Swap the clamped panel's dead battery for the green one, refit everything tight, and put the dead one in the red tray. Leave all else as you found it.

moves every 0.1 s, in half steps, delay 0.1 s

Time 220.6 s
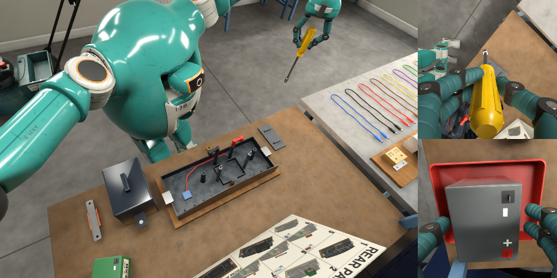C556 R446660210500600503588498548085t500448646i512551647m488551647e408585271 L579596413500600500591500458013t500516645i512488645m488484646e560562481

R504454506t500506500i500498500m500497500
R529460531500496500500t500513500i500490500m500489500e490470506 L500500500
R557466561500492500500
R574472578500492500500i500489500m500489500
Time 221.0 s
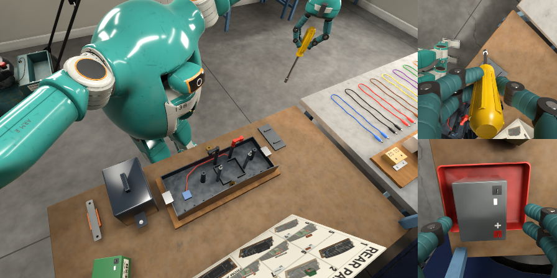C556 R450651215500600503587498550073t500456646i512546647m488545647e406579273 L579596413500600500591500458013t500516645i512488645m488484646e560562481

R580478586500492500500t500504500i500489500m500488500
R584480590500490500500t500504500i500488500m500488500
R586482590500490500500t500511500i500490500m500495500
R584484590502490500500t500506500m500495500
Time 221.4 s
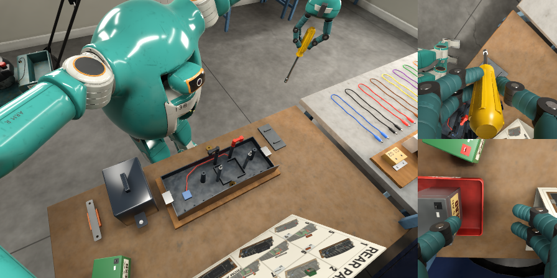C556 R468646234500600502583499556053t500462646i512533647m488532647e407577273 L579596413500600500591500458013t500516645i512488645m488484646e560562481

R584484590502490498500t500505500e536492493
R584486590500490498500t500503499i500496499m500496499
R584486590500492500500t500510498i500492498m500492498
R584486588500492500500t500503499i500497499m500497499
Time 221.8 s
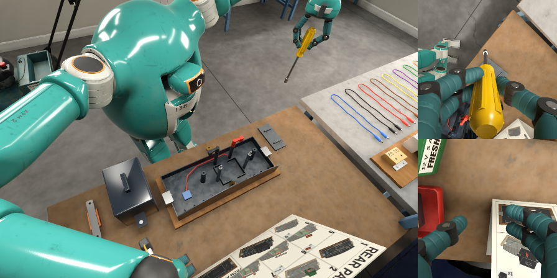C556 R486643254500600501579499561041t500469645i512528647m488528647e416576271 L579596413500600500591500458013t500516645i512488645m488484646e560562481

R584488590502490500500t500500501i500502500m500501500
R584488590502490500500t500497501m500503501e576496500
R584488590500490498500
R584488588500490498500
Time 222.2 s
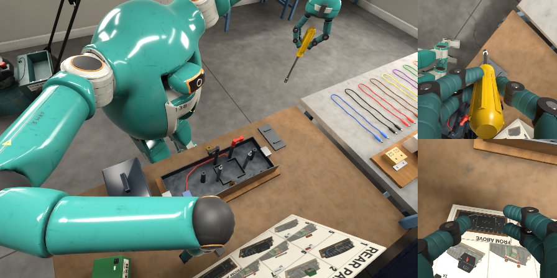C556 R505640273500600501574499567038t500471645i512527646m488527646e432576271 L579596413500600500591500458013t500516645i512488645m488484646e560561481

R584492590500490500500
R586490588500492500500e594496522
R584490590500490500500
R584490590500490498500
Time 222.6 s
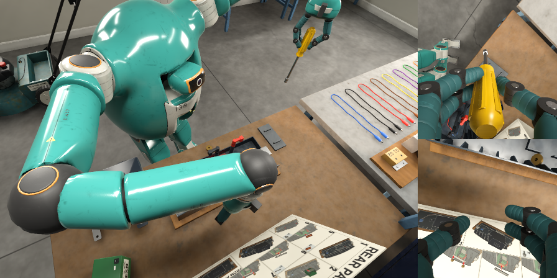C556 R524638293499600501569500572039t500471645i512528646m488528647e454576276 L579596413500600500591500458013t500516645i512488645m488484646e560561481

R584492590500490498500
R584492590498490498500
R584494590498492498500e593496562
R584494588500492498500e590494572
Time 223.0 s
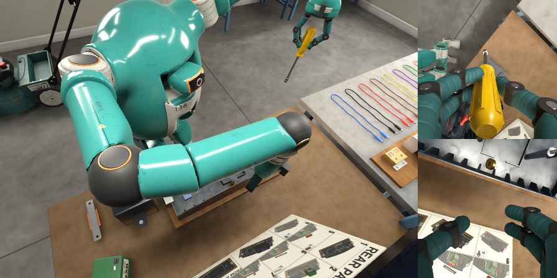C556 R542636313500600500564500577039t500471645i512528646m488528647e475576288 L579596413500600500591500458013t500516645i512488645m488484646e560562481

R584498588500490500500e586502580
R580502584500490498500e578508582
R568510575500492498500
R539506543
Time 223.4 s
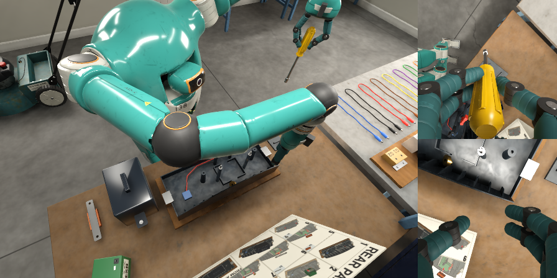C556 R560636332499600500558500581039t500471645i512528646m488528647e492578305 L579596413500600500591500458013t500516645i512488645m488484646e560562481

R512502514
hold
R500500498
hold
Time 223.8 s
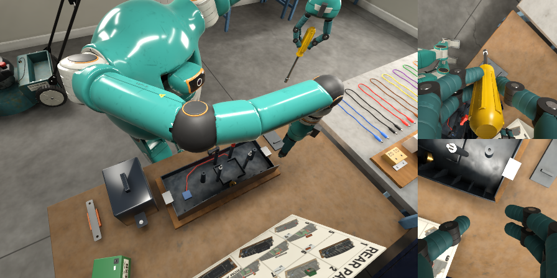C556 R563637336500600500558500582039t500471645i512528646m488528647e493578307 L579596413500600500591500458013t500516645i512488645m488484646e560562481

B500501499
B498503492
B494508478
B490514463
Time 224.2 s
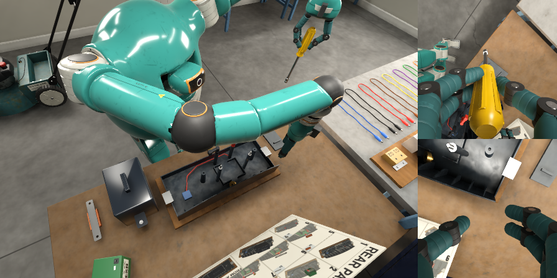C556 R562637335500600500559500581039t500471645i512528646m488528647e491578308 L580596412500600500590500457013t500516645i512488645m488484646e562562479

B487519450
B485523440
B483526433
B483527430
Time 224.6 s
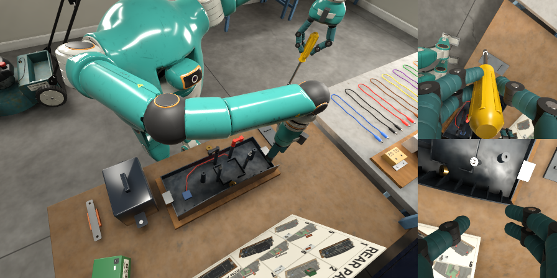C556 R550637329500600500571500570039t500471645i512528646m488528647e474578315 L580596403500600500582500443013t500516645i512488645m488484646e575562471

B483527430
B484525434
B486522442
B489517454
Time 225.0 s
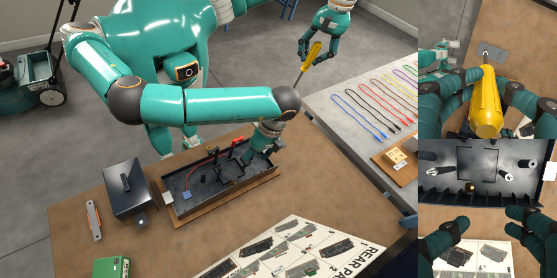C556 R534637325500600500584500554039t500471645i512528646m488528647e457578325 L578596390500600500569500427013t500516645i512488645m488484646e587562459

B492512468
B495506483
hold
hold
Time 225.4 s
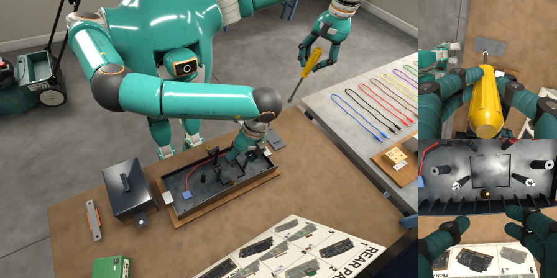C556 R527637324500600500588500547039t500471645i512528646m488528647e452578330 L577596386500600500562500422013t500516645i512488645m488484646e590562454

hold
hold
hold
hold
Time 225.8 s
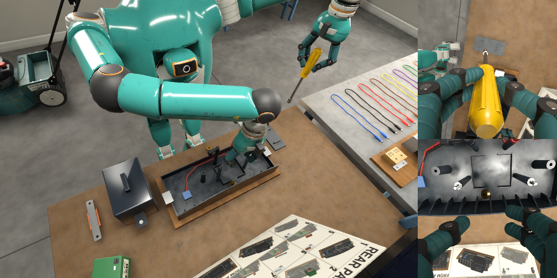C556 R527637324500600500588500547039t500471645i512528646m488528647e452578329 L577596385500600500562500422013t500516645i512488645m488484646e590562454

Li500513494
hold
hold
R496510502498490508500t500504500i500496500m500496500
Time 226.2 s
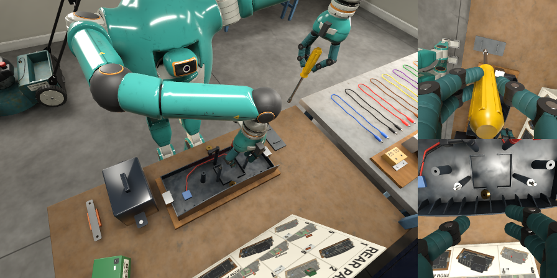C556 R527637324500600500588500547039t500471645i512528646m488528647e452578330 L577596385500600500562500422013t500516645i512488645m488484646e590562454

R494522504496482518500t500511500i500489500m500489500
R494526504496478522500t500510497i500493498m500492498
R494526504494478520500t500502500i500498500m500498500
R492526504494478520500t500502500i500498500m500498500
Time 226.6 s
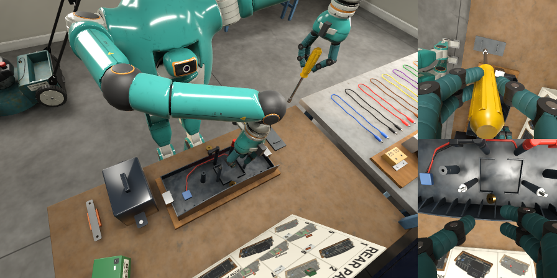C556 R526641324488599497581511558022t500480644i512520646m488520646e459581333 L577596385500600500562500422013t500516645i512488645m488484646e590562454

R492526504496478520500t500516494i500487496m500487496
R494528504496478520500t500501501i500498501m500498501
R496534502496482516500t500505499i500496499m500496499
R502544500496490510500t500513494i500489496m500489496
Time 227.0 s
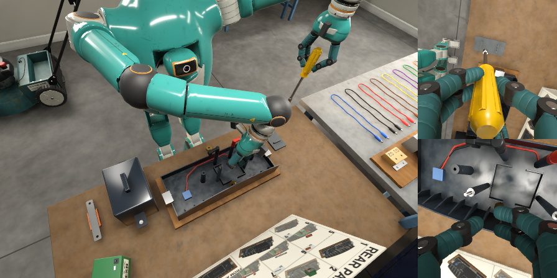C556 R524646325476597492569523569008t500488642i512514644m488513644e464583337 L577596385500600500562500422013t500516645i512488645m488484646e590562454

R506552498t500497502i500501501m500502501
R508554496
R510550496
R508544498
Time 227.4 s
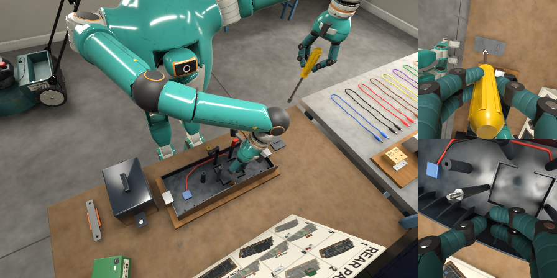C556 R525658324472595489565527571012t500485645i512514646m488515646e469592341 L577596385500600500562500422013t500516645i512488645m488484646e590562454

R504534498
R502530498t500499500
R502528498e506510508
R502518500
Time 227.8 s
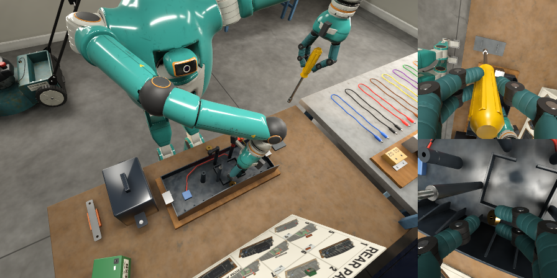C556 R526666324472595489565527571017t500482646i512516646m488517647e470596342 L577596385500600500562500422013t500516645i512488645m488484646e590562454

hold
hold
hold
R500508500
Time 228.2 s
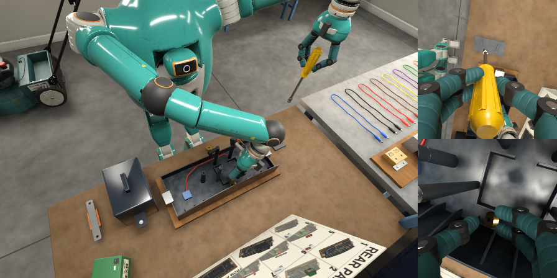C556 R526668324472595489565527571017t500482646i512516646m488517647e471596343 L577596385500600500562500422013t500516645i512488645m488484646e590562454

R502516500
R502522500
R502520498
R502518498
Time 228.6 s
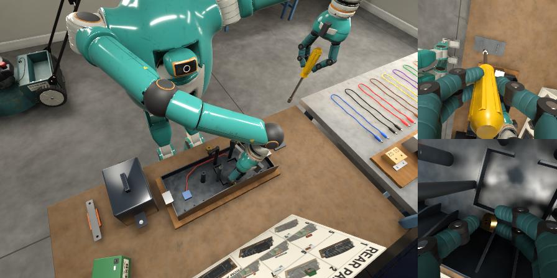C556 R527672324472595489565527571017t500482646i512516646m488517647e471599344 L577596385500600500562500422013t500516645i512488645m488484646e590562454

R502516500
R500514500
R500510500
R502508500
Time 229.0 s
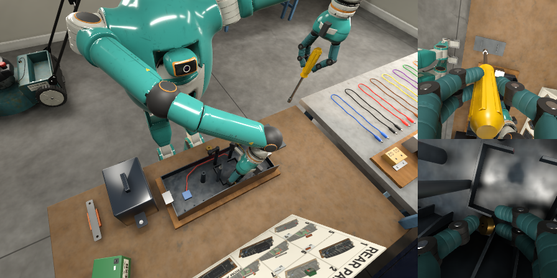C556 R527674324472595489565527571017t500482646i512516646m488517647e472601345 L577596385500600500562500422013t500516645i512488645m488484646e590562454

R502508500
R500506500
hold
hold
Rt500505500i500496500m500496500
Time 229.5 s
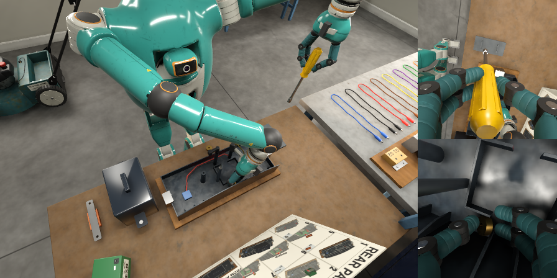C556 R527676323472595489565527571017t500482646i512516646m488516646e472602345 L577596385500600500562500422013t500516645i512488645m488484646e590562454

hold
Rt500505500i500495500
Rt500505500i500495500m500496500
Rt500505500i500495500m500496500
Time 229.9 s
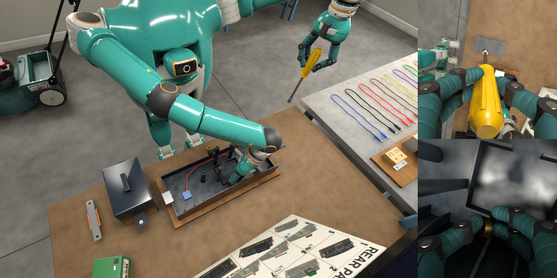C556 R527676324472595489565527571007t500487646i512512646m488512646e472602345 L577596385500600500562500422013t500516645i512488645m488484646e590562454

Rt500503500i500495500m500501500
Rt500500499i500495500
Ri500495500
Rt500508497i500497498m500494498
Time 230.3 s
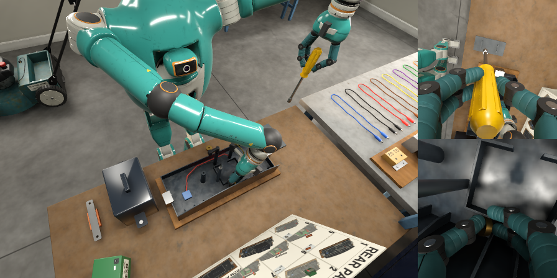C556 R527676324472595489565527571004t500488646i512507647m488512646e472602345 L577596385500600500562500422013t500516645i512488645m488484646e590562454

Rt500515494i500493496m500489497
Rt500516493i500491495m500488496
Rt500510495i500495497m500489496
R500502500t500509496i500498499m500486495
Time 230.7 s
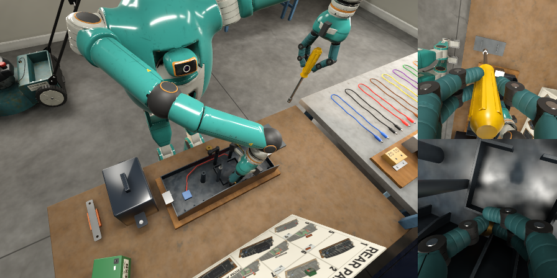C556 R527676324472595489565527571000t500493644i512502644m488512647e472602345 L577596385500600500562500422013t500516645i512488645m488484646e590562454

Ri500501500
Rm500486494
R500500500t500511495i500496498m500485494
R500496500t500513493i500493497m500484493
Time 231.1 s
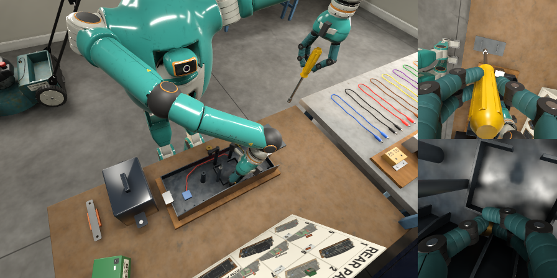C556 R527676324472595489565527571000t500493644i512502644m488511647e472602345 L577596385500600500562500422013t500516645i512488645m488484646e590562454

R500494500i500494497
R500492500
R498490500t500513494i500495498
R498490500
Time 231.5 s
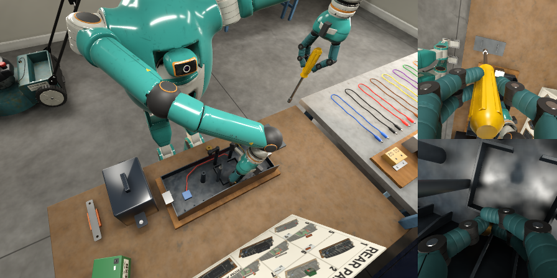C556 R527674324472595489565527571000t500493644i512501643m488511647e472601345 L577596385500600500562500422013t500516645i512488645m488484646e590562454

R500492500
R500492500502500500500
R498492500
R498496500m500483492
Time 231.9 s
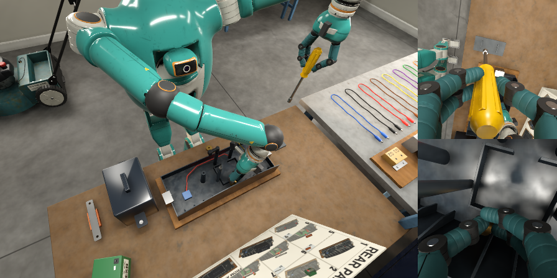C556 R527672324472596490565526571000t500493645i512501643m488511647e471600344 L577596385500600500562500422013t500516645i512488645m488484646e590562454

hold
hold
hold
hold
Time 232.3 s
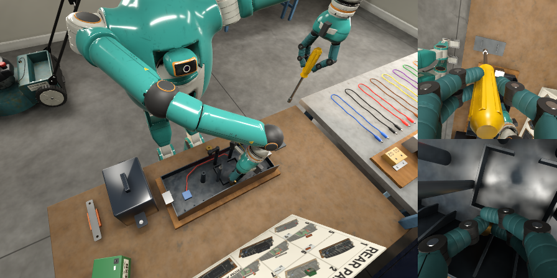C556 R527672324472596490565526571000t500493645i512500643m488511646e471600344 L577596385500600500562500422013t500516645i512488645m488484646e590562454

R500502500
hold
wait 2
R498486500
R498474502
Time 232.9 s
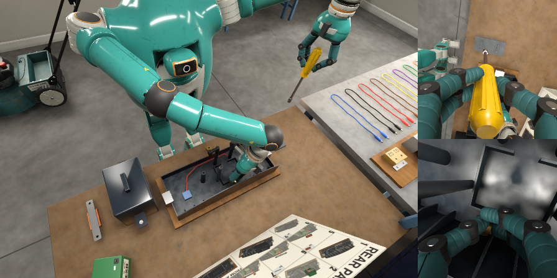C556 R527672324472595490565526571000t500493645i512500643m488511646e471599344 L577596385500600500562500422013t500516645i512488645m488484646e590562454

R498468502
R498468502
R496468500
R496466502
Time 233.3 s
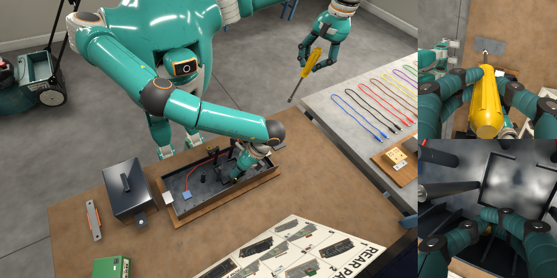C556 R526665324472596490565527571000t500493645i512500643m488511646e469595342 L577596385500600500562500422013t500516645i512488645m488484646e590562454

R496456502e492466492
R496446502
R494438504
R492434504
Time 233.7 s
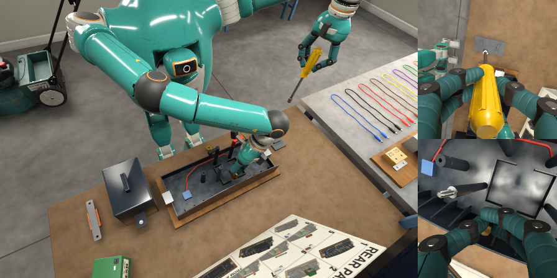C556 R525655325472596490565527571000t500493645i512500643m488511646e467587340 L577596385500600500562500422013t500516645i512488645m488484646e590562454

R482436510
R468444519
R451462527
R437478533e439466463
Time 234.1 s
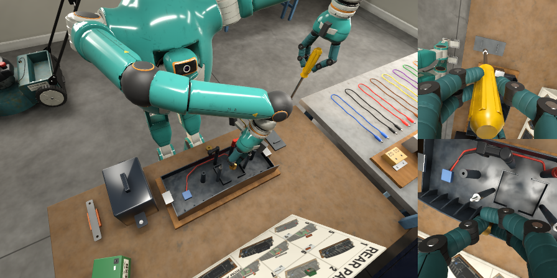C556 R520642328473596489565527572000t500493645i512500643m488511646e460579334 L577596385500600500562500422013t500516645i512488645m488484646e590562454

R429488536
R427492538
R427500536
R425504532
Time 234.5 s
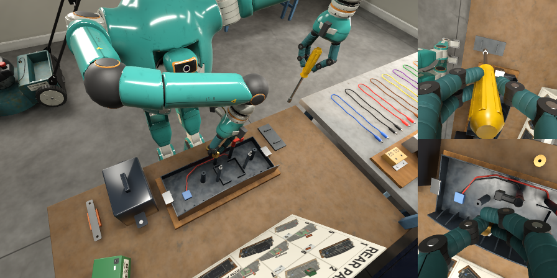C556 R506639335473596489565527572000t500493645i512500643m488511646e449575329 L577596385500600500562500422013t500516645i512488645m488484646e590562454

R425510528
R422514524
R424520520e442498481
R426526518
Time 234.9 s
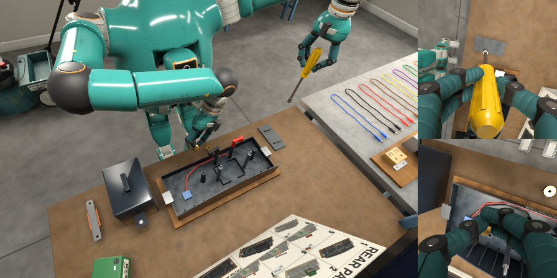C556 R488642341473596489565527571000t500493645i512500643m488511646e432574322 L577596385500600500562500422013t500516645i512488645m488484646e590562454

R434538515
R446548511
R462558509
R478564504
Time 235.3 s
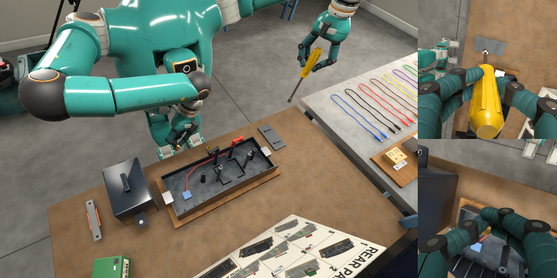C556 R475649344473596489565527571000t500493645i512500643m488511646e425577320 L577596385500600500562500422013t500516645i512488645m488484646e590562454

R492566502
R498566500t500510496i500497499m500484493
R500566500t500504498i500501500m500488495
R500564500t500503499i500502501m500490496e510534500
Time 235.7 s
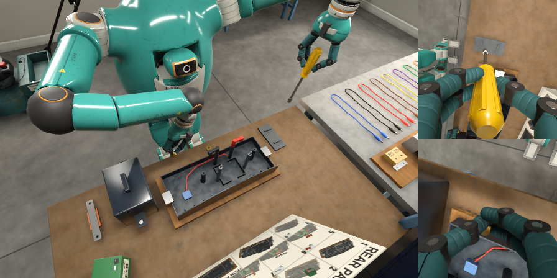C556 R473666344472595489565527571000t500493645i512501644m488510646e426588318 L577596385500600500562500422013t500516645i512488645m488484646e590562454

R502556498t500504498
R502544500t500506498i500499500
R500536500t500508497m500490496
R500526500
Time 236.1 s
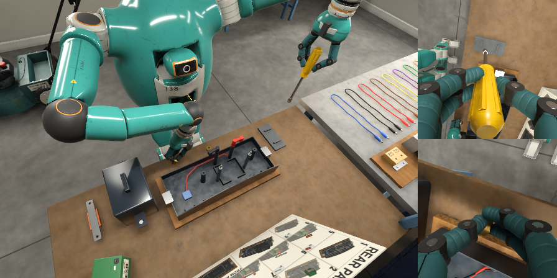C556 R473677344472595489565527571000t500491646i512502644m488510646e427594319 L577596385500600500562500422013t500516645i512488645m488484646e590562454

R500514500
R500504500
hold
hold
R500502500t500513493i500494497m500485493
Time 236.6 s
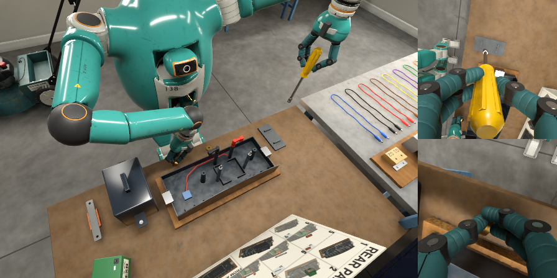C556 R473680344472595489565527571000t500492646i512502644m488510646e428595319 L577596385500600500562500422013t500516645i512488645m488484646e590562454

R500504500t500520489i500489494m500480490
R500506500t500520489
R500506500t500515493i500493497m500484493
Rt500504498i500499499m500494498
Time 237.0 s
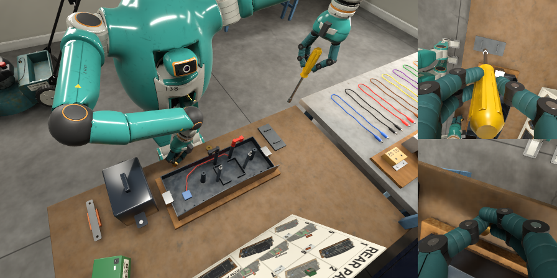C556 R473681344472595489565527571000t500493645i512499643m488510646e428596319 L577596386500600500562500422013t500516645i512488645m488484646e590562454

Rt500498501i500502501m500501500
Rt500497501i500503501m500502500
Rt500496500i500504500m500503499
Rt500496500i500505501m500503500
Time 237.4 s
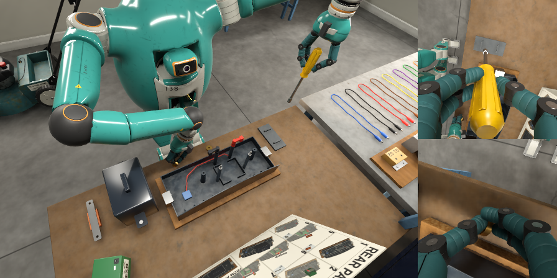C556 R473681344472595489565527571000t500490646i512502644m488513646e428596319 L577596385500600500562500422013t500516645i512488645m488484646e590562454

Ri500504500
Rt500498500
Rt500496500i500506501m500503500
R500498500t500493500i500511502m500507500
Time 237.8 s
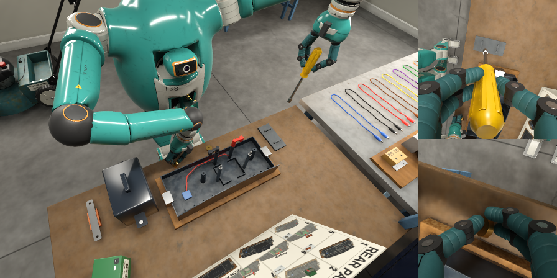C556 R473681344472595489565527571006t500487645i512506644m488515647e428596319 L577596385500600500562500422013t500516645i512488645m488484646e590562454

R500494500t500496500i500509502m500504500
R500484500t500489500i500515501m500511500
R500474500t500496500i500507501m500503500
R498472500502504496500t500492500i500510501m500507500
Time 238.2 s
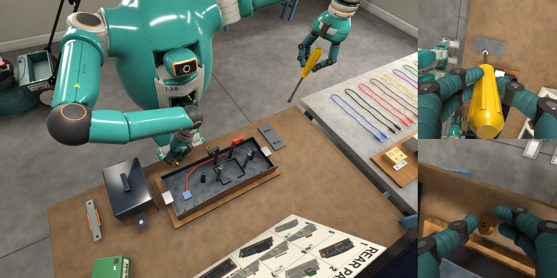C556 R473678344472595489565527571027t500478646i512520646m488524647e427594319 L577596385500600500562500422013t500516645i512488645m488484646e590562454

R496476500504508492500m500502500
R496482500504516484500i500505500m500502500
R494488500506522478500t500498500
R492490500505524476500
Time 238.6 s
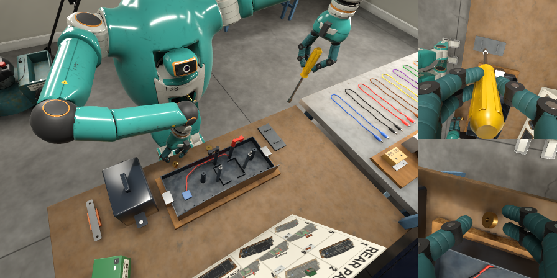C556 R472674344482598495575517564035t500473646i512525647m488526647e418592317 L577596385500600500562500422013t500516645i512488645m488484646e590562454

R492492502505526476500
R494492502507526476500
R494492500505524476500
R496496500504516486500
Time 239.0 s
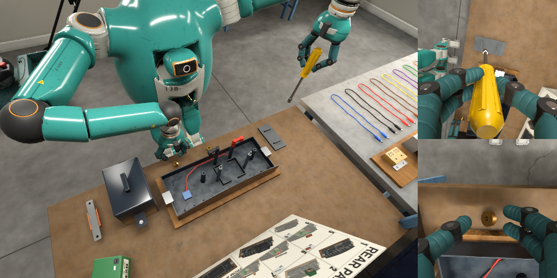C556 R471672345500600501587499549035t500473646i512526646m488526647e404592317 L577596385500600500562500422013t500516645i512488645m488484646e590562454

hold
hold
hold
R516512498
